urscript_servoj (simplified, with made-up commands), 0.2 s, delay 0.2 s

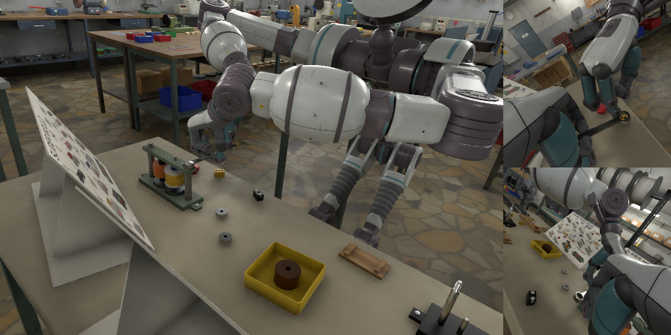R joints -25 114 52 133 41 -36 67, 668 -165 121, 30 17 -94, 82 45 34, 0, tips 30 55 100, 26 59 153, 8 55 93. L joints 124 21 -89 84 113 -60 -30, 743 -151 108, -8 -2 -100, -3 100 -2, 0, tips 25 -43 133, 27 -71 134, 9 -56 78. Torso joints 345. Base. Camera 1280 444 514, -68 -57 -47, -67 74 7
right: servoj([-0.4353, 1.9939, 0.9092, 2.3237, 0.7087, -0.6248, 1.1768])
right: rq_move(255)
right: set_thumb([0.030, 0.055, 0.100])
right: set_index([0.026, 0.059, 0.153])
right: set_middle([0.008, 0.055, 0.093])
left: servoj([2.1726, 0.3639, -1.5525, 1.4637, 1.9789, -1.0399, -0.5170])
left: rq_move(255)
left: set_thumb([0.025, -0.043, 0.133])
left: set_index([0.027, -0.071, 0.134])
left: set_middle([0.009, -0.056, 0.078])
set_torso([0.345])
set_base([0.000, 0.000, 0.0000])

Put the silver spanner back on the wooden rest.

right: servoj([-0.4280, 1.9867, 0.9014, 2.3242, 0.7166, -0.6162, 1.1625])
right: set_thumb([0.030, 0.055, 0.099])
right: set_index([0.027, 0.051, 0.150])
right: set_middle([0.008, 0.054, 0.094])
left: servoj([2.1704, 0.3643, -1.5525, 1.4614, 1.9802, -1.0361, -0.5062])
left: set_thumb([0.025, -0.052, 0.129])
left: set_index([0.029, -0.063, 0.131])
set_base([0.000, 0.000, 0.0002])
